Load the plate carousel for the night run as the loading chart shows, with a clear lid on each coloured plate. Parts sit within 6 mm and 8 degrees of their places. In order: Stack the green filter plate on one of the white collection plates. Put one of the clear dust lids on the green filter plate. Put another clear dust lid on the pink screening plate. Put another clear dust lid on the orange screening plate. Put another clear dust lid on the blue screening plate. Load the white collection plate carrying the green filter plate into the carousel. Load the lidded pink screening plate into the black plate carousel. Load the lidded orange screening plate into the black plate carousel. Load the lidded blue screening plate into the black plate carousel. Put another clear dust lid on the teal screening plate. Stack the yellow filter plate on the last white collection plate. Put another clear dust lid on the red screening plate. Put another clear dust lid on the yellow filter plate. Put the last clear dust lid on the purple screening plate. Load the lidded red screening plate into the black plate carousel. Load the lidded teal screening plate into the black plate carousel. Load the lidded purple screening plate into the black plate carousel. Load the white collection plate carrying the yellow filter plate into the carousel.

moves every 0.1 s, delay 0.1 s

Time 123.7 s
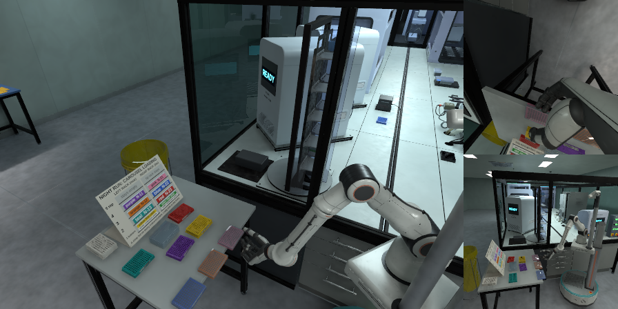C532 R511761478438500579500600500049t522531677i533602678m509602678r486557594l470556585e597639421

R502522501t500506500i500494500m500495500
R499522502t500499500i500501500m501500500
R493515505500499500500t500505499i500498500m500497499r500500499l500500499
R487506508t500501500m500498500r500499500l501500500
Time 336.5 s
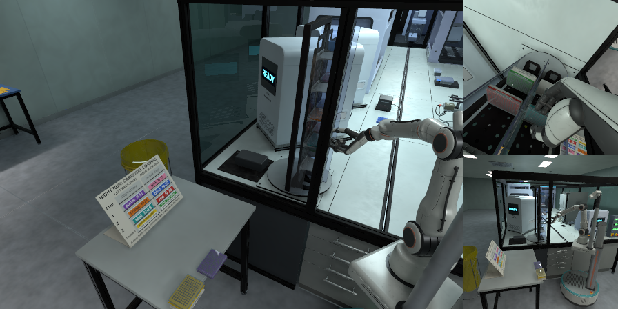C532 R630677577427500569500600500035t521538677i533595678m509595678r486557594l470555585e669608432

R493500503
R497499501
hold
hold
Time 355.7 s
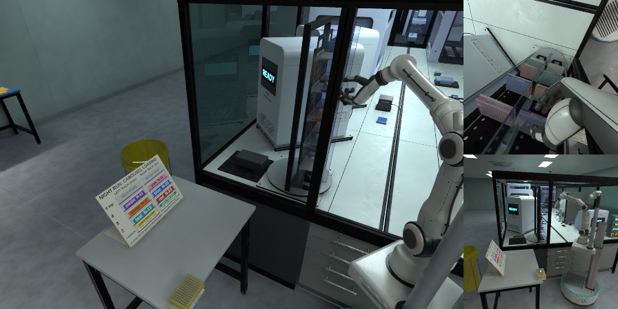C532 R630609571438504578504600498036t522537677i533595678m509595678r486557593l470556584e668607421

R519494489500497501500
R519491491501495501500
R513487497501493502500
R504486502501491502500
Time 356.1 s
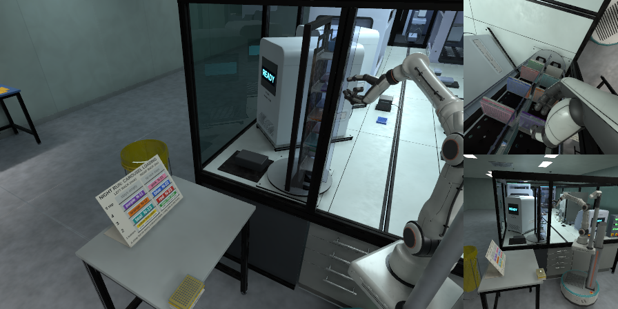C532 R637605568433502574502600499036t522537677i533595678m509595678r486557593l470556584e669607421

R498490506501493502500
R495494506501496502500
R492497505
R492499504
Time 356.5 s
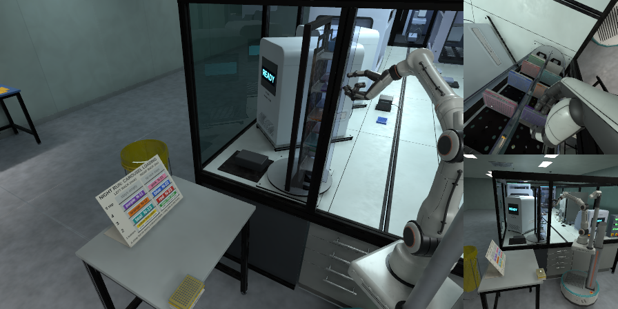C532 R634602570427500569500600500036t522537677i533595678m509595678r486557593l470556584e669607427

R493500503
R496499502
hold
R499499499
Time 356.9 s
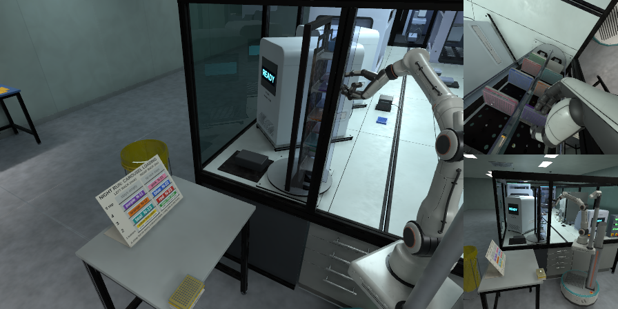C532 R633602571428500569500600500036t522537677i533595678m509595678r486557593l470556584e669607428

hold
R500499499
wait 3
R502499499
R503499499
R504499501
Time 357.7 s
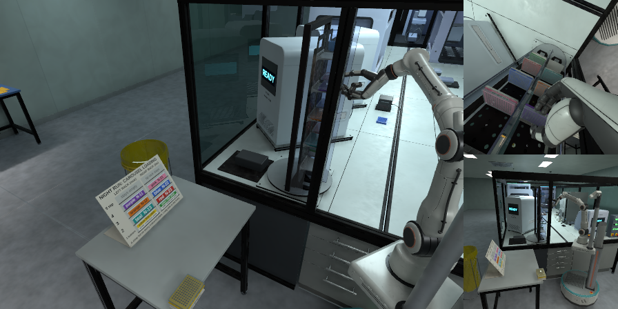C532 R633602571428500569500600500036t522537677i533595678m509595678r486557593l470556584e669607428

R504499503
hold
R500500501
R496500502
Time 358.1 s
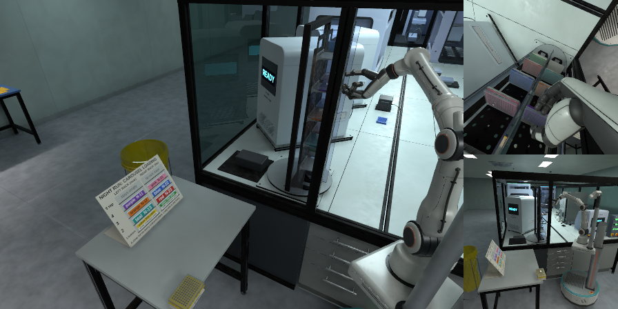C532 R634601572428500569500600500036t522537677i533595678m509595678r486557593l470556584e669608429

R492500504
R490500505
R490499504
R492499503
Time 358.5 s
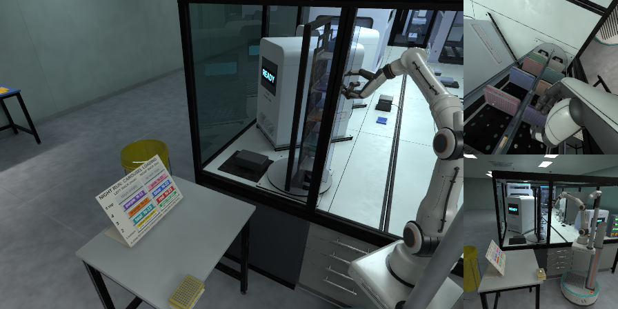C532 R630602575428500569500600500036t522537677i533595678m509595678r486557593l470556584e669608432

R494499502
R497499501
R499499500
hold
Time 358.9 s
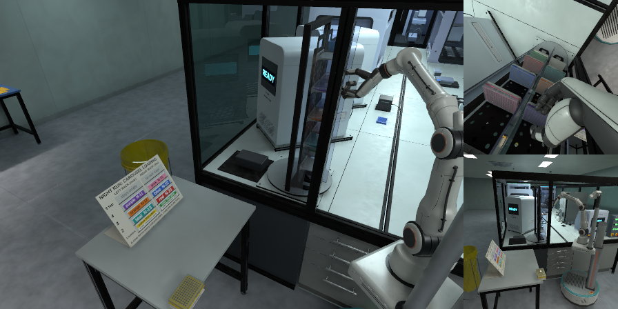C532 R628602576428500569500600500036t522537677i533595678m509595678r486557593l470556584e669608433

hold
hold
R512499492t500494500i500506500m500507500
R525499484t500489500i500512500m500514500
R540499475t500484500i500516500m500516500
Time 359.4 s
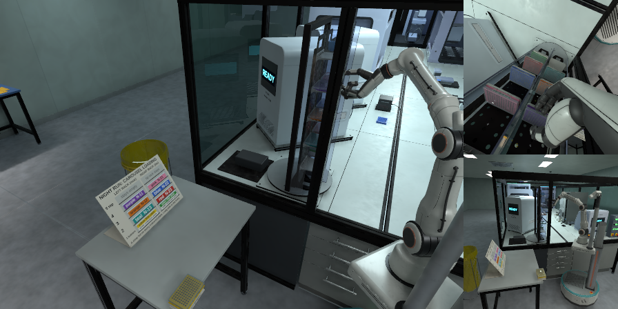C532 R633602573428500569500600500048t521532677i534601678m509602678r486557593l470556584e669608429

R546501469499499499500t500484500i500516500m500515500
R532510459496498497500
R510521451492496495500
R488528449490495494500
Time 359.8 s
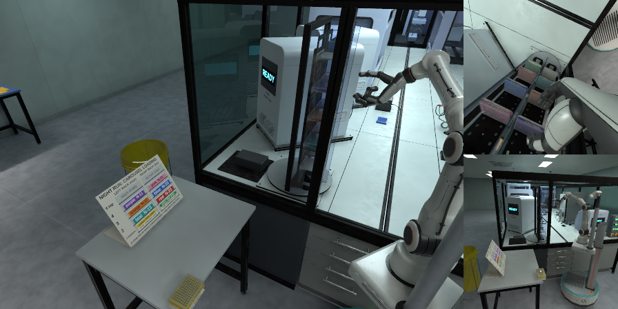C532 R646608553425508566504600493079t521516677i534616678m509617678r486557593l470556584e669607417

R476533452489494493500
R470535455488493493500
R470535455489493494500
R471536455490493495500
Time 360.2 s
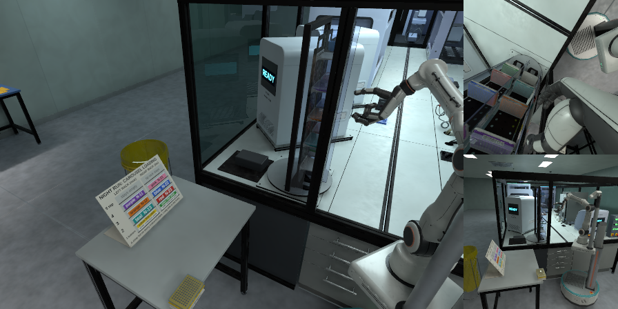C532 R633624532422523558514597480079t521516677i534617678m509617678r486557593l470556584e667608402

R471537455490493497500
R470539457491492498500
R468540460492492500500
R465541464493493501500
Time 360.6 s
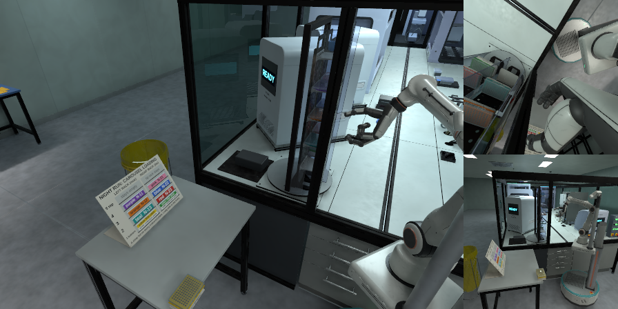C532 R619642514417529548517594471079t521516677i534617678m509617678r486557593l470556584e669610389

R461542466494494503500
R457541470495494504500
R455540473496495504500
R453541475497496504500
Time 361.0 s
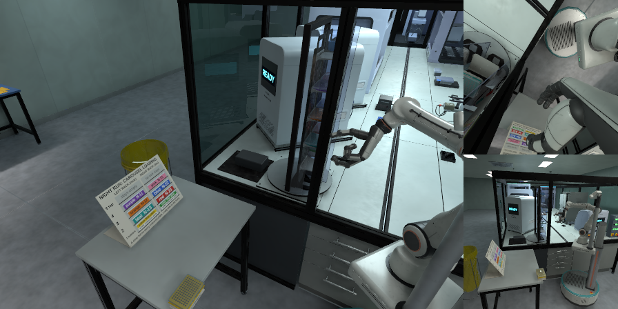C532 R602658502413527542513594467079t521516677i534617678m509617678r486557593l470556584e677613382

R452540477498497505500
R451540477499498505500
R452538477500498504500
R452537475500498504500
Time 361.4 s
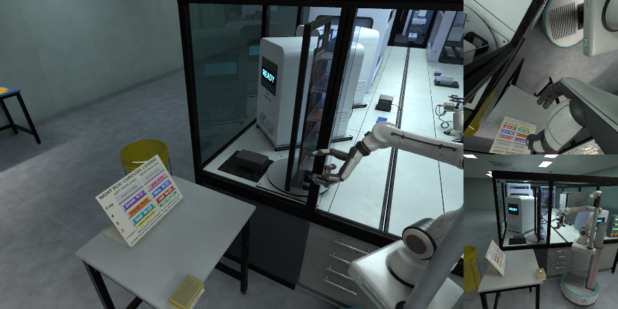C532 R581674492411521540507594467079t521516677i534617678m509617678r486557593l470556584e686613386

R452537473500499504500
R452536471501500504500
R453535470501500503500
R453535467501500503500
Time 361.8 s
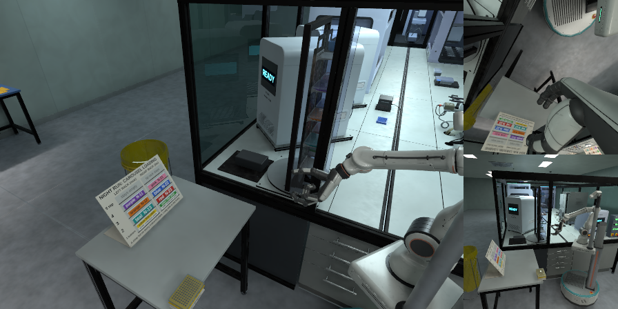C532 R559690480410515541501595469079t521516677i534617678m509617678r486557593l470556584e688610399

R454533465502501503500
R455533463502502501500
R455531461503502501500
R456530460504503501500
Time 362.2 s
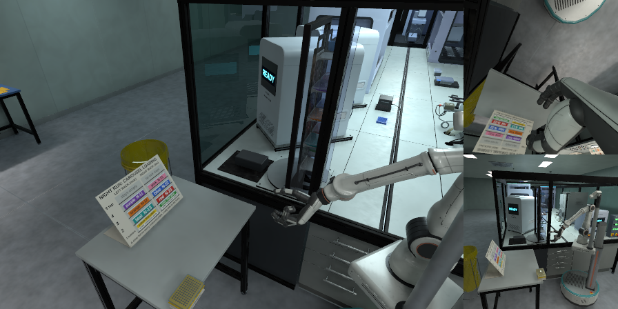C532 R538704465412509546496596473079t521516677i534617678m509617678r486557593l470556584e675607413

R456530458504504500500
R455528457504505499500
R456529458504505498500
R458531459504506498500
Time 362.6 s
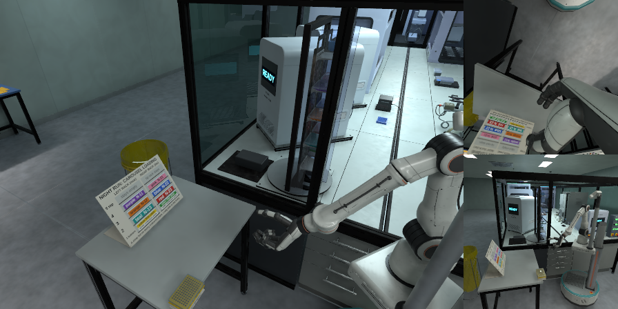C532 R519718448417507556495598481079t521516677i534617678m509617678r486557593l470556584e646609415

R459530459505506498500
R459530458505506498500
R459530457505507498500
R459528458505507499500
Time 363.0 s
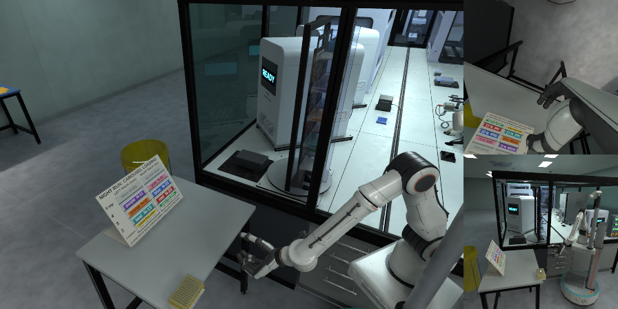C532 R501731431425504566496599489079t521516677i534617678m509617678r486557593l470556584e619622404

R460526458505506499500
R462525460504505499500
R462525460504505499500
R464525463504504499500
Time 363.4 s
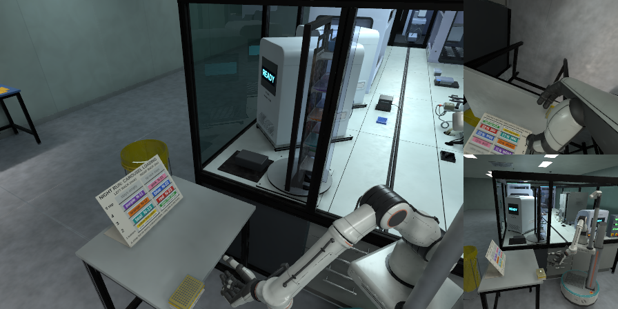C532 R484742414433501574498600497079t521516677i534617678m509617678r486557593l470556584e600643391

R468526466502503499500
R472525472501503499500
R478522481501502499500
R483519489
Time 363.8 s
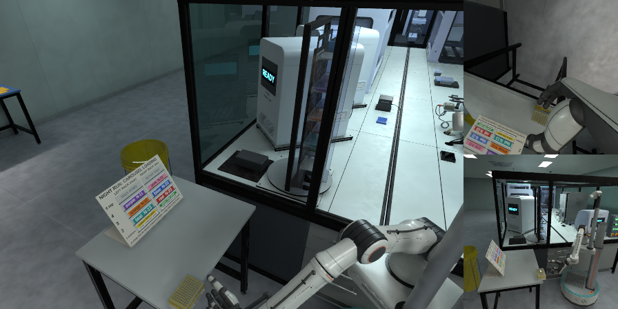C532 R472753402438500579500600500079t521516677i534617678m509617678r486557593l470556584e590667383

R489513497500499500500
R493508500
hold
hold
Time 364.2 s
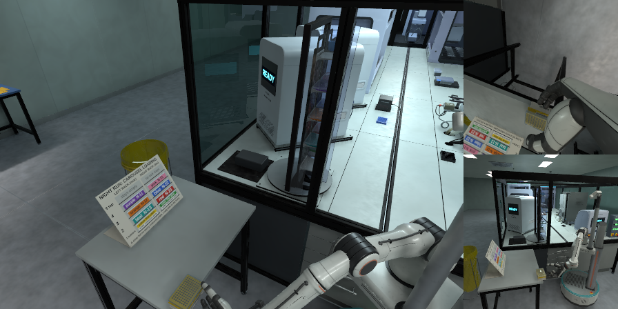C532 R469757401438500579500600500079t521516677i534617678m509617678r486557593l470556584e588674382

hold
hold
R501499501
R501499502
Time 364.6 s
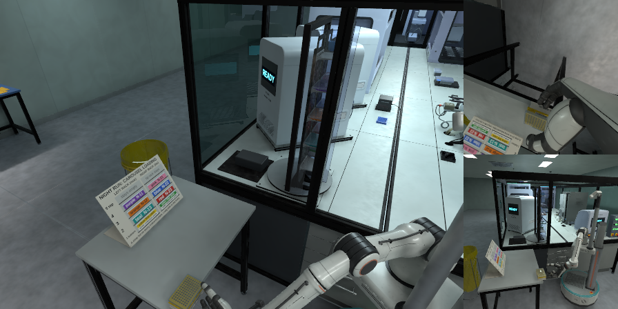C532 R469757401438500578500600500079t521516677i534617678m509617678r486557593l470556584e589674382

hold
hold
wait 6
R500507499t500506500i500495500m500495500
R499516498
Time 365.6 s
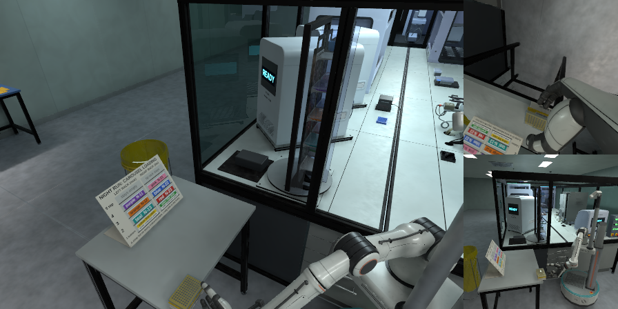C532 R469758401438500578500600500077t521517677i534616678m509616678r486557593l470556584e588675382

R497522498t500506500i500495500m500495500
R494521499500499500500i500499500m500499500
R490514504t500509499i500496500m500496499r500500497l500500498
R486506508t500501500i500499500m500499500r500500501l500500501
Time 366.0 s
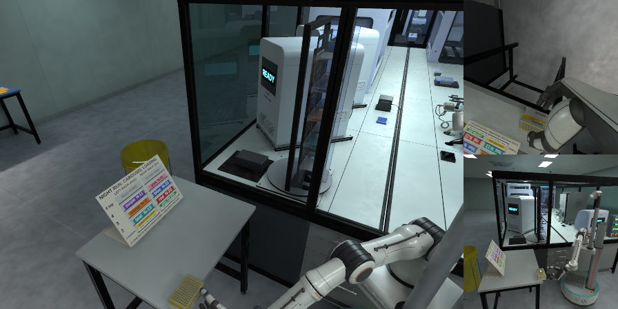C532 R466767401438500578501600500065t522524677i533611678m509611678r486557593l470556584e586685382

R485501509t500506499i500496500m500495499r500500499l500500499
R487500508t500496500i500501500m500500501r500500502l500500501
R491499507m500501500
R494499505
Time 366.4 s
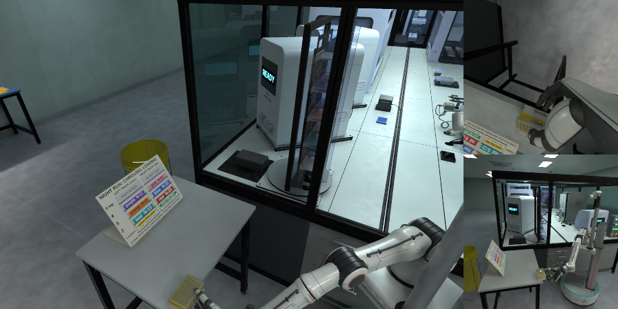C532 R460768404438500578501600500062t522526676i533609678m509609678r486557593l469556584e585694384

R498499502m500501500
hold
Rt500503500i500498500m500498500
Rt500508500i500492500m500492500
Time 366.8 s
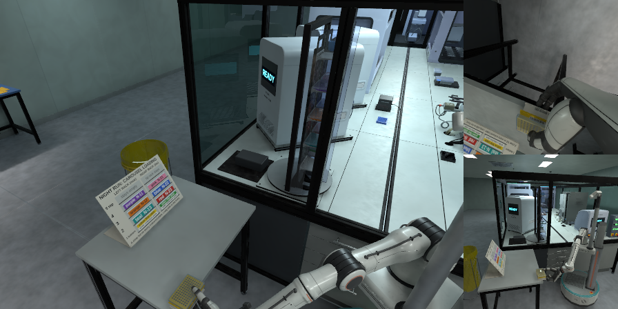C532 R459768405437500578501600500065t522524676i534610678m509610678r486557594l469556584e585695384

Rt500512500i500489500m500488500
Rt500511500i500489500m500488500
Rt500509500i500489500m500489500
Rt500500499i500499500m500499499l501500500
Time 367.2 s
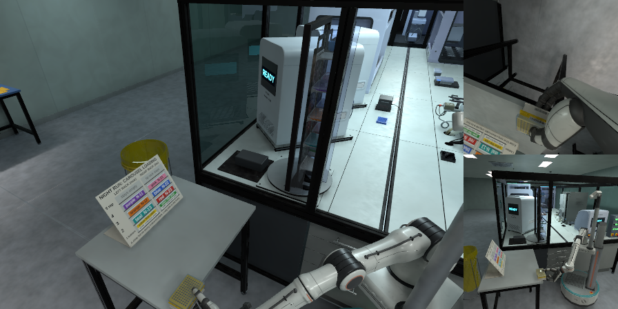C532 R459768405437500578501600500046t522532677i534600678m509600679r486557594l469556584e585695384

Rt501510498i499498499m500497498r500500497l501500498
Rt502521495i499494498m500493496r500500496l501501496
Rt502526494i499489497m499488496r500500496
Rt502524494i499488497r500500496l501501496
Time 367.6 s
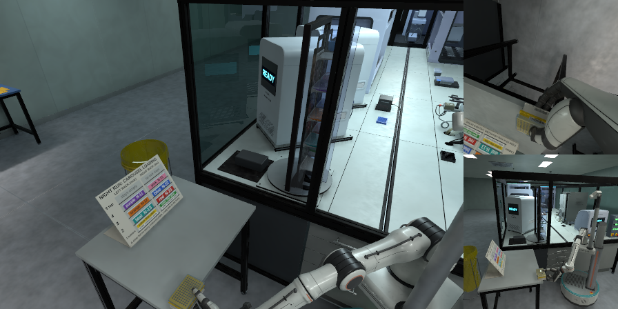C532 R459768405437500578501600500045t522534676i534600678m509600678r486557591l470556581e585695384

Rt502526494i498485497m499485496r500500496l501501497
Rr500500496l500501497
Rr499501496l500501497
Rt502526493m500486495r499501496l500501497
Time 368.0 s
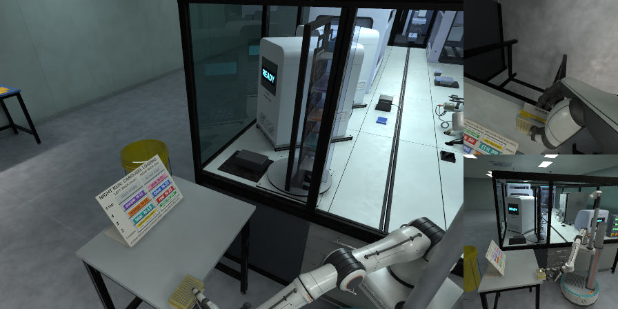C532 R459768405437500578501600500044t522534676i533599678m508599678r486557586l470558577e585695384

Rr500501496l500501497
Rr500501496l500501497
Rr500501497
Rr499502498
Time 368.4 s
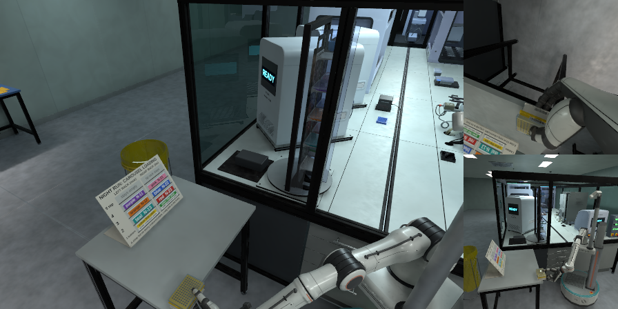C532 R459768405437500578501600500044t522534676i533599678m509599678r486559580l469559573e585695384

Rl500500499
Rr499502499
Rr500502499
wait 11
Rl499500500
hold
hold
Rl501500500
hold
hold
hold
hold
hold
hold
hold
hold
hold
hold
Rl501500500
hold
hold
hold
hold
hold
hold
hold
R502498501
hold
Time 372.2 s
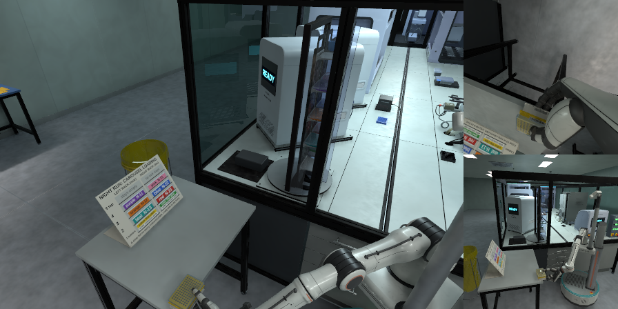C532 R459768405437500578501600500044t522534676i533599678m509599678r486561579l468559572e585694384

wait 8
Rr501500500
hold
hold
hold
Rr499500500
hold
hold
Ri499486497m499486496
R502496500t503526493
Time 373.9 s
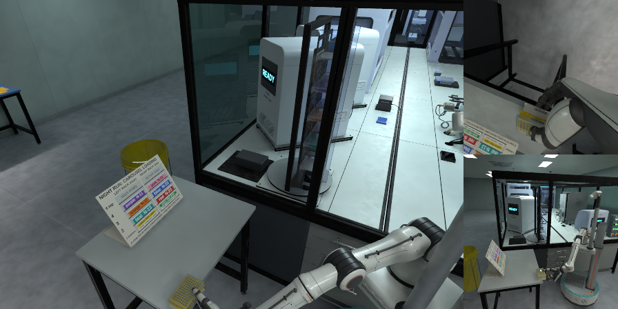C532 R459768405437500578501600500044t521534676i533599678m509599678r486561579l468559572e585694385

R504487500
R506476501500499501500
R512467506
R517463511500499500500
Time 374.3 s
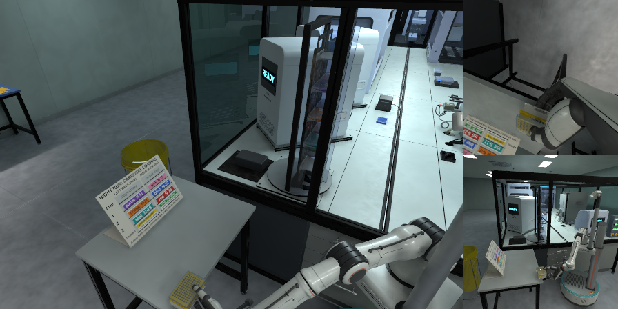C532 R461759406436500577500600500044t522534676i534599678m509599678r486561579l468559572e586680385

R522462518500498500500
R527463523500498500500
R530464528500497500500
R532464531500497499500
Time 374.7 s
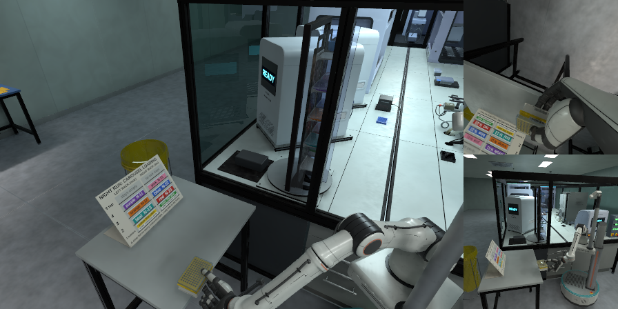C532 R472743414432499573500600500044t522534676i534599678m509599678r486561579l468559572e594653391

R535464533500497499500
R537463534500496500500
R539463536499495500500
R539463537499494499500
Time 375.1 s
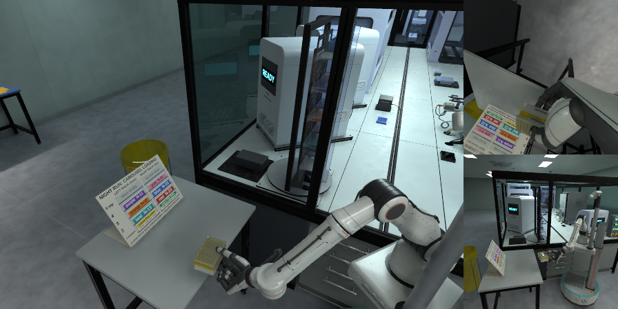C532 R487728429426501567500600500044t522534676i534599678m509599678r486561579l468559572e610630401

R540462538500493500500
R540462539501492500500
R540462540501491500500
R541464542501491500500
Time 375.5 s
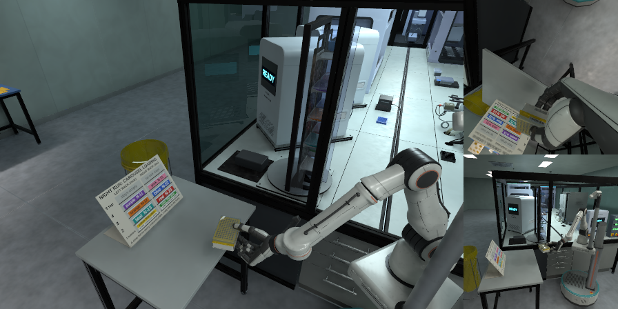C532 R506709447416501554501600500044t522534676i534599678m509599678r486561579l468559572e635613412

R543466544501491501500
R543470544500490501500
R545472545500490500500
R546477543500490500500
